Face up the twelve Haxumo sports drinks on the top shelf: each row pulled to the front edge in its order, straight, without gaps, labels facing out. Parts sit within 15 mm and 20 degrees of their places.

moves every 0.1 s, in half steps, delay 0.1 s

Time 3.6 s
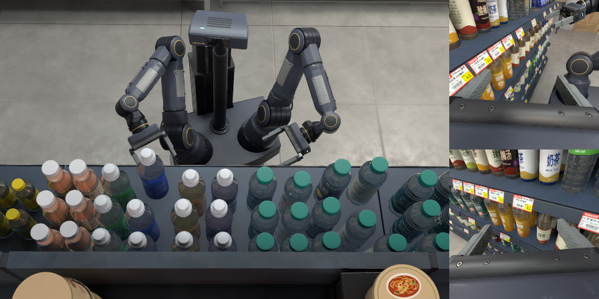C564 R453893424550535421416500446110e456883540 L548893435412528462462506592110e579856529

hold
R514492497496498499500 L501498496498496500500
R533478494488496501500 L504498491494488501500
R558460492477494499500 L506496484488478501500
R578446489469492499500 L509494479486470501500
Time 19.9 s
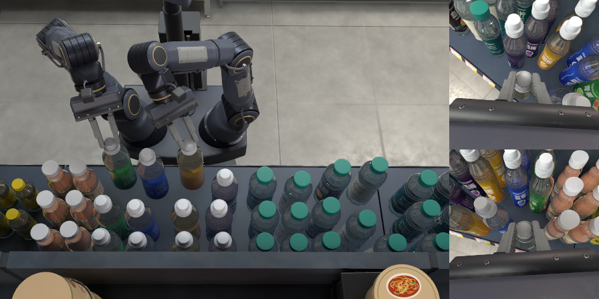C564 R438770381521577439405500468026e392776465 L485770381537577447418500443026e512772452

R503496503500500500527 L503496503500500500527
R503500503 L503500503
hold
hold
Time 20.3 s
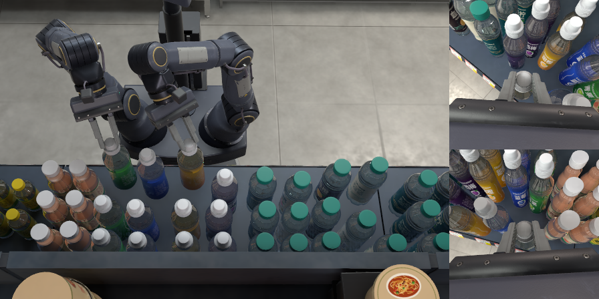C564 R438770381521577439405500468030e392776465 L486770381537577447418501443026e512772452

L501498504
hold
R500498502
R501484498500502500500 L501486498498504500500
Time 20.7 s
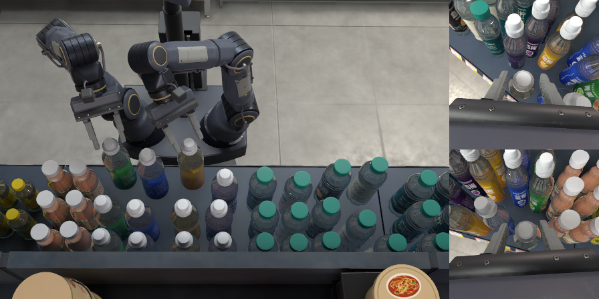C564 R438770381521577439405500468053e392776465 L486770382537577447418501443053e512772452

R502464491498506500500 L500468492498512500500
R500460473500510500500 L499460471498522500500
R498468449500514500500 L497466445496530499500
R497482429500516500500 L496482425496534499500e490508469
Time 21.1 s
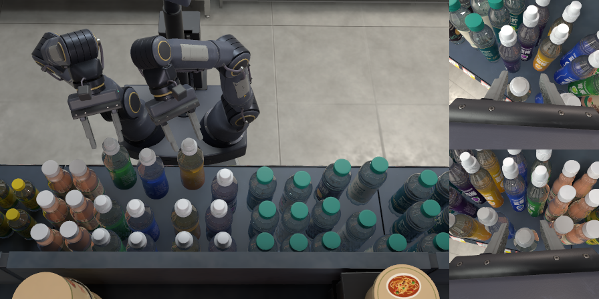C564 R438764377518576438404500472053e391777454 L485764378531576443412500452053e510773450

R499492420500518500500 L495492415495536497500e498508466
R498498418500518500500 L494498411493536498500e503510460
R497498414500518500500 L494500409494536499500e505512453
R498500426499514502500 L497500420496532501500e501514454
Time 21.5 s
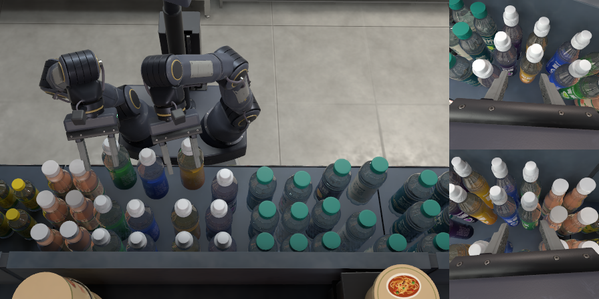C564 R437762360511577437401501484053e397779435 L484763359516574434403500476053e509774442

R501500446499510502500 L498498443496524501500e501512461
R500498473498506500500 L499496469496516501500e504508474
R500496492
hold
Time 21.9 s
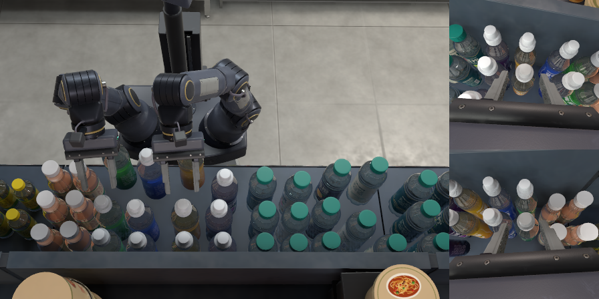C564 R436762350506577436400500490053e406781426 L483763348506572431400499491053e509777434

hold
R502502500 L502502500
R502518483500502500500 L502518483500498498500
R504536468 L502536467
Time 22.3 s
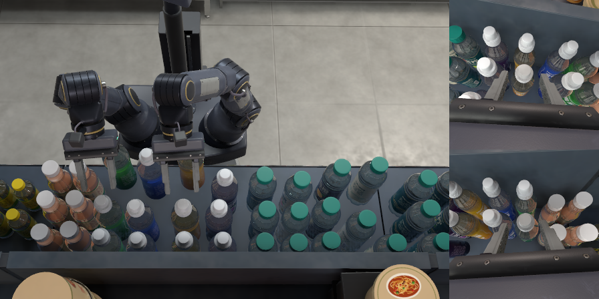C564 R436763350506576436400500491053e407781426 L483763348506572431400499491053e509777434

R502538467 L502538465
R502528477 L504526476
R502512491 L504510491
R502504501 L502502501
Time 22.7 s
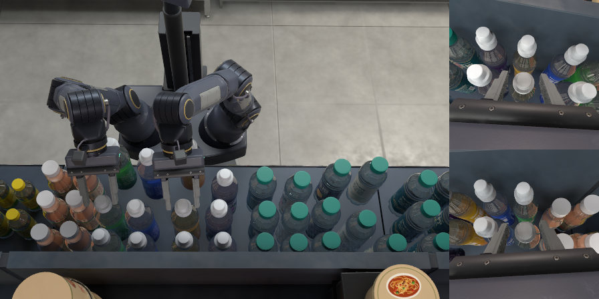C564 R437770343506577436400500491053e403782424 L483770341507572431400500490053e511777433

hold
R501498504500500500460 L501498504498500500460
R500498502500500500460 L500498502500500500460
R500498502500500502460 L501498504500500500460
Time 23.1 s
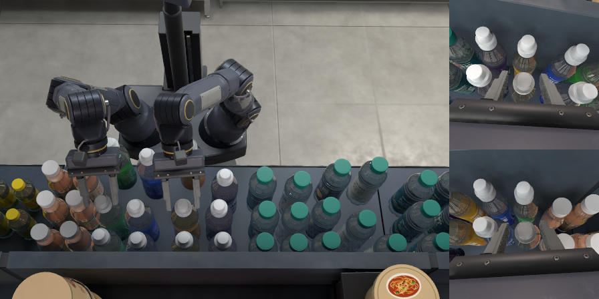C564 R437770343506577436400500491053e402782424 L483770341507572431400500490053e512777434

hold
L501500504500500500460
R501498504500500500460 L501500504500500500472
R503500503500500500472
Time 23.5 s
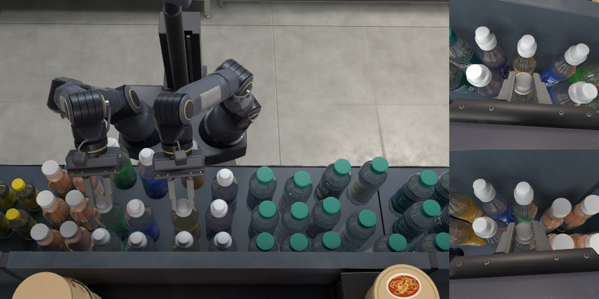C564 R437770343505577436400500491027e403782424 L483770341507572431400500490027e512777434

hold
R503498503 L503498503
R503494505500492500500 L503494503
R502488510500484500500 L502488510
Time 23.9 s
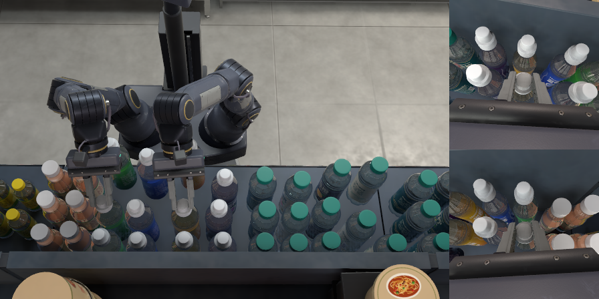C564 R437770343505577436400499491026e403782424 L483770341507572431400500490027e512777434

R503486522498472499500 L502486524
R503486536498466499500 L504486540
R504488550498462500500 L505488554
R506492558500460500500 L505490563
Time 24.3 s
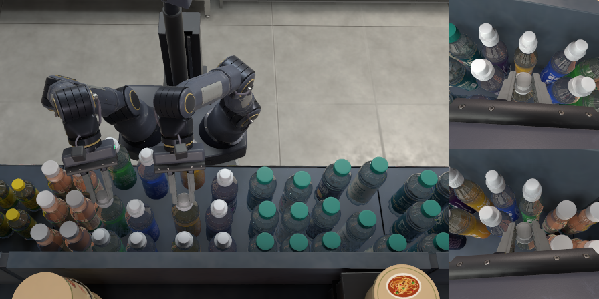C564 R437769347518577438404500471026e399782426 L484768346507572431400500490027e513776436

R507492560500460500500 L506494565
R504494559500460500500 L506496565
R505498554500460500500 L506500558
R505504546500462500500 L506502548500498500500
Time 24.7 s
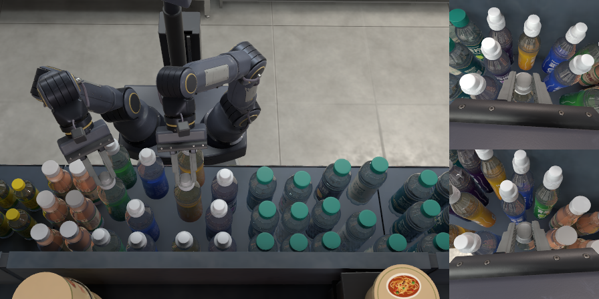C564 R438768358535577446416499445026e391782432 L484768358507572431400500490027e521773445

R504506532500468500500 L504506532
R502506518500476500500e481510497 L503506520
R502504508500486498500e488508493 L502504510
hold
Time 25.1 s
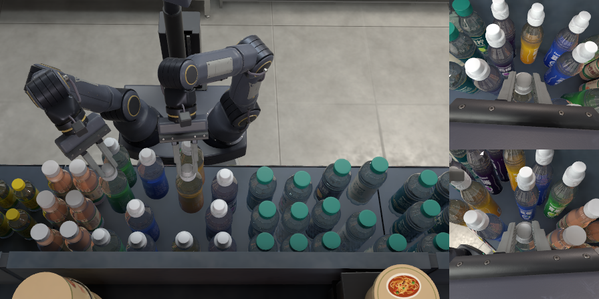C564 R439770364545577454429500429026e386783434 L485770364507572431401500490027e525772450

L501496504
hold
hold
R501500504500502500527 L501500504498500500526
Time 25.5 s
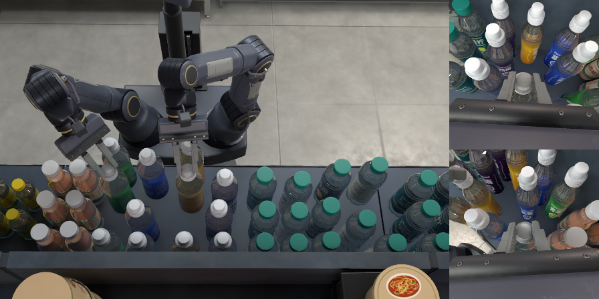C564 R439770364546576455430500428026e385784434 L485770363507572431401500490027e526772450

hold
hold
hold
hold
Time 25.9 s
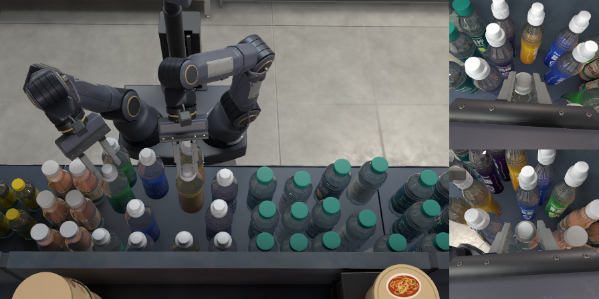C564 R439770364546576454430500429050e385784435 L485770364507572431401500490032e526772450

hold
hold
L503498503
R503494503 L502494501
R506478507500508500500 L501478496498500499500
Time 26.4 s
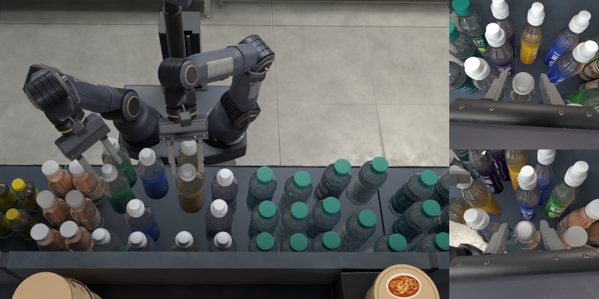C564 R439770364546576454430500429053e385784435 L485770364507572431401500490053e526772450

R513462511500516500500 L501462485494500499500
R527460524500526500500 L501460463492502500500
R539470534500534500500 L502470440490502500500
R549484541500536500500 L499484420487500499500
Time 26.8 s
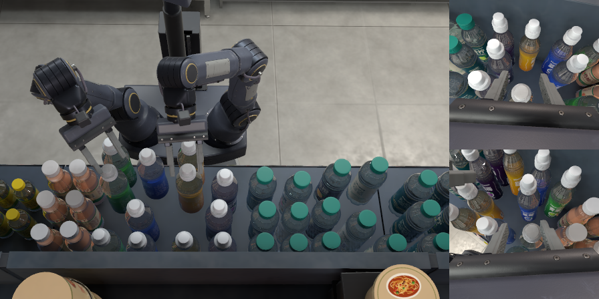C564 R442764367539576449421500439053e391782433 L485763358507569428400500490053e522773447

R555494546500536500500 L499494412485500498500e463512458
R556498550500538500500 L497500406485502498500e464516453
R553498549500536500500 L498502410485502499500e469518450
R545498538500528500500 L501504428490500500500e479516458
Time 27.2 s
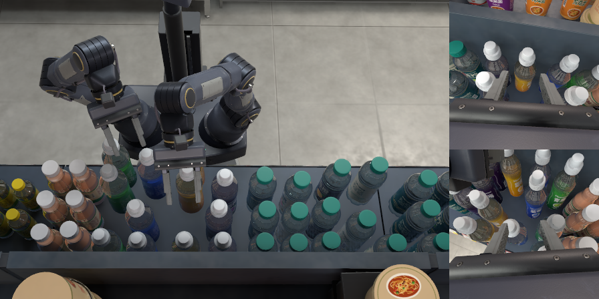C564 R453762375525576440407500462053e397779437 L484763339507562422400500491053e514775438

R533500527500520500500 L500506451492500500500e489510472
R516500517500512500500 L499502478
hold
hold
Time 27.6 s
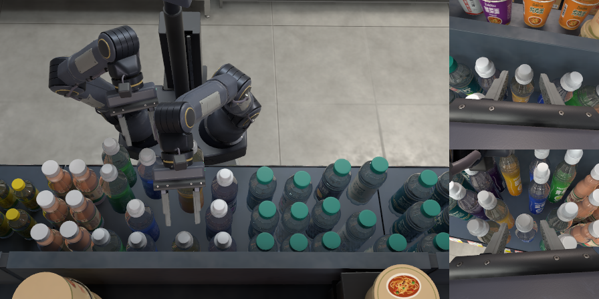C564 R459763380517577438403500475053e402777436 L484764330507559419400500491053e510778431

hold
R500498502
hold
R504510493 L502508491
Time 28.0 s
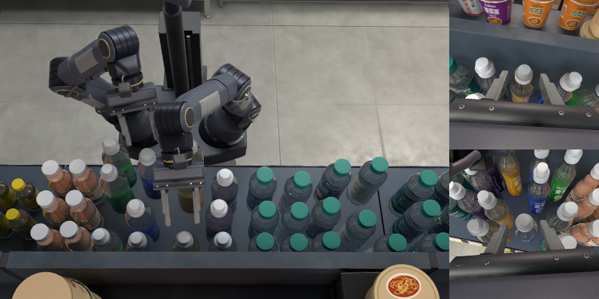C564 R459762380517577438403500474053e403777436 L484764330507559419400500491053e510778431

R509528477500498502500 L503522470
R511538468 L504530460
R509534471500498500500 L505528464
R505520486 L503514481
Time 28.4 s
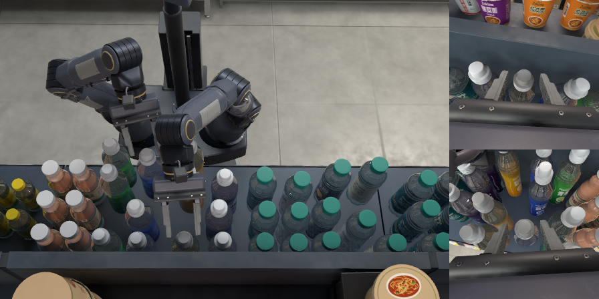C564 R460768375516577438404500474053e401778435 L484768324507559419400500491053e510779428

R502506500 L501504496
hold
hold
R502500501500500500460 L502498501500500500460
